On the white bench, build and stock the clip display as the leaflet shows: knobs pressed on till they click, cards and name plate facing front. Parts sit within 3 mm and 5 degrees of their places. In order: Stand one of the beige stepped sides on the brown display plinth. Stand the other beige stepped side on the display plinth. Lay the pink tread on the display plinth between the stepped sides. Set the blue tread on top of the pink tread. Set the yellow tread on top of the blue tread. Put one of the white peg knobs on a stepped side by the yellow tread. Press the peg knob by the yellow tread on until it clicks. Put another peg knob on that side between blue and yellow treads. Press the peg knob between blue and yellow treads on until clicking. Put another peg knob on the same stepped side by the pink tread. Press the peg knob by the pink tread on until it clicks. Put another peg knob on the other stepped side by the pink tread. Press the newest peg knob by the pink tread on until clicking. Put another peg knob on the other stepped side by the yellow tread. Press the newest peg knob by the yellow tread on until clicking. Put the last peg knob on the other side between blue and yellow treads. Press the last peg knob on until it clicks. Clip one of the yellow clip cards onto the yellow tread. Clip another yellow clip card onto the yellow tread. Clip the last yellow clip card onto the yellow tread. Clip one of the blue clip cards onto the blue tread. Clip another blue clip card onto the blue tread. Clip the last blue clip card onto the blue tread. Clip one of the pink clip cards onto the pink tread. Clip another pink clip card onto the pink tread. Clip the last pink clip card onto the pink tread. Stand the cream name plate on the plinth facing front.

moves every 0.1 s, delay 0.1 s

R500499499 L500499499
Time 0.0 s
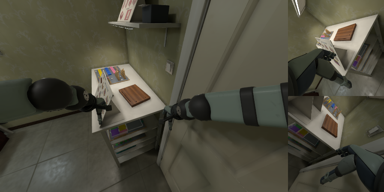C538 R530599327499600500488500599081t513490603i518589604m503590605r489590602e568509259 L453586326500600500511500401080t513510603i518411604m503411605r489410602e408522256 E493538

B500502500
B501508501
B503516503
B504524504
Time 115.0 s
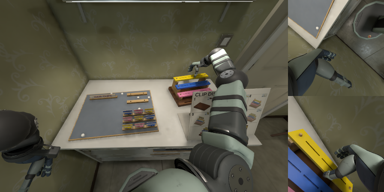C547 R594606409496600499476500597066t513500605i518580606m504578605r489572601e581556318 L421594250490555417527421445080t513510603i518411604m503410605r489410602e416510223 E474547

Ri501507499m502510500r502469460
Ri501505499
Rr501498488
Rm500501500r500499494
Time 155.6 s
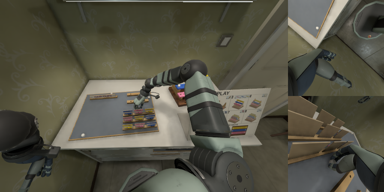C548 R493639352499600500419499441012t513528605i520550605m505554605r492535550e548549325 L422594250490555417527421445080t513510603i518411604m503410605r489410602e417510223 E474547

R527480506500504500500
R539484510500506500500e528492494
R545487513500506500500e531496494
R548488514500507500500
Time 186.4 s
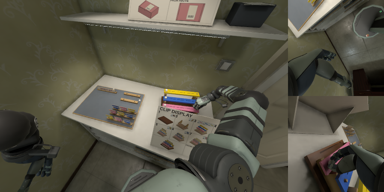C547 R604652359497600506401498487012t513526605i520548606m505551606r492536547e600570306 L421594250490555417527421445080t513510603i518411604m503410605r489410602e416510223 E474547

R500500499
hold
R499500498
R499501498
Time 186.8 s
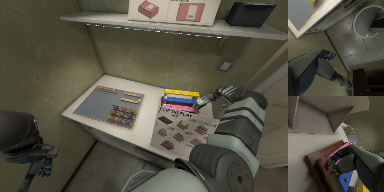C547 R604653360497600506401498487012t513526605i520548606m505551606r492536547e600571306 L421594250490555417527421445080t513510603i518411604m503410605r489410602e416510223 E474547

hold
R500501497
R500503498t501509497i499497499m500494497
R500504498
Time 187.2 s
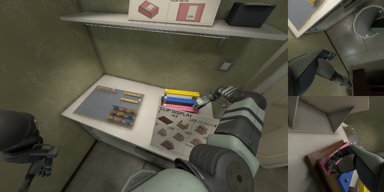C547 R604654360497600507401498487011t512526604i520548606m505551606r492536547e600572307 L421594250490555417527421445080t513510603i518411604m503410605r489410602e416510224 E474547

hold
R500503498
hold
hold
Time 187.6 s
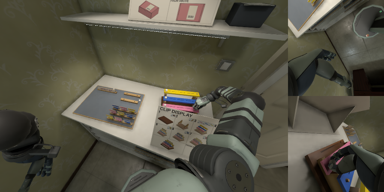C547 R604654360497600507401498487011t513527604i520549606m505551606r492536547e600572307 L421594250490555417527421445080t513510603i518411604m503410605r489410602e416510224 E474547

hold
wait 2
R500499498
R500497498
R499496498
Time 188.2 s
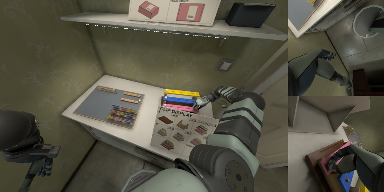C547 R604654360497600507401498487011t513526604i520549606m505552606r492536547e600572307 L421594250490555417527421445080t513510603i518411604m503410605r489410602e416510224 E474547

R499494498
hold
hold
hold
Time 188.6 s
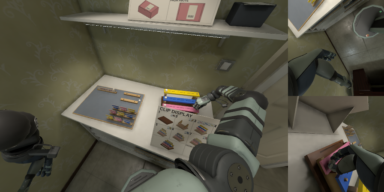C547 R604653360497600506401498487011t513526604i520549606m505551606r492536547e600570306 L421594250490555417527421445080t513510603i518411604m503410605r489410602e416510223 E474547

hold
hold
R501499498499501500500
R502499498
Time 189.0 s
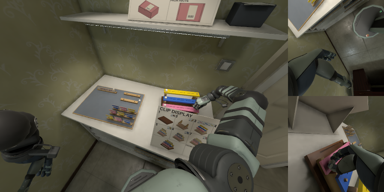C547 R604653360497600506401498488011t513526604i520549606m505551606r492536547e600571306 L421594250490555417527421445080t513510603i518411604m503410605r489410602e416510223 E474547

R501499498499500500500
hold
hold
hold
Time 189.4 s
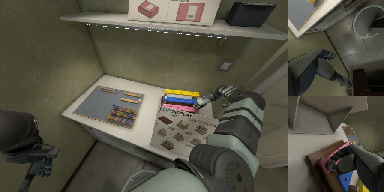C547 R605653360497600505401498488011t513526604i520549606m505551606r492536547e600572306 L421594250490555417527421445080t513510603i518411604m503410605r489410602e416510223 E474547

Rt499508498
hold
hold
R499499498500500501500
R499500498499500501500
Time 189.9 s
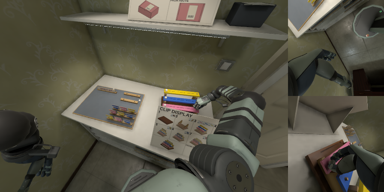C547 R605653360496600505401497488012t513526604i520548606m505551606r492536547e600572307 L421594250490555417527421445080t513510603i518411604m503410605r489410602e416510223 E474547

R499501499
hold
R499500498
R499501498
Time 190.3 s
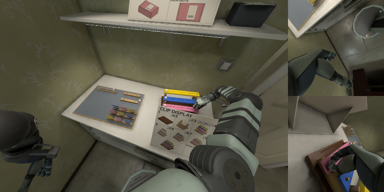C547 R605654360496600504401497488012t513526604i520548606m505551606r492536547e599573307 L421594250490555417527421445080t513510603i518411604m503410605r489410602e416510223 E474547

R499502498
R499501498
R499500498
hold
